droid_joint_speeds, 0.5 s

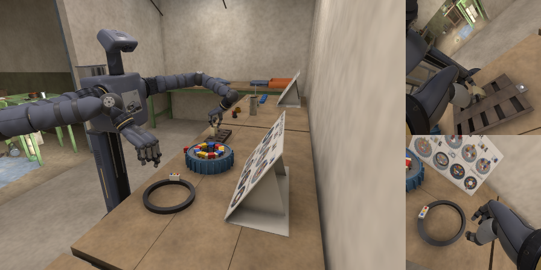R joints 119 88 -112 129 70 -68 45, 450 -350 167, 0 0 -100, 100 0 0, 18, tips 15 23 124, 15 70 126, 7 44 74, -10 41 66, -21 39 59. L joints 96 49 -110 85 117 -109 -146, 449 329 76, -4 0 -100, 100 -2 -4, 9, tips 15 -30 124, 16 -65 125, 7 -44 71, -10 -40 63, -21 -39 57. Torso joints 624. Base. Camera 861 -870 505, -36 86 -36, 93 37 -4

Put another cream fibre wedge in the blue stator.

[0.00, 0.00, 0.00, 0.00, 0.00, 0.00, 0.00, 0.81, 0.000, 0.000, 0.000, 0.000, 0.000, 0.000, 0.000, 0.000, 0.000, 0.000, 0.000, 0.000, 0.000, 0.000, 0.000, 0.38, -0.04, -0.09, -0.02, 0.37, -0.14, 0.30, 1.00, 0.000, 0.000, 0.000, 0.000, 0.000, 0.000, 0.000, 0.000, -0.008, 0.000, -0.001, -0.008, -0.001, 0.000, -0.005, 0.001, 0.000, 0.000, 0.000]
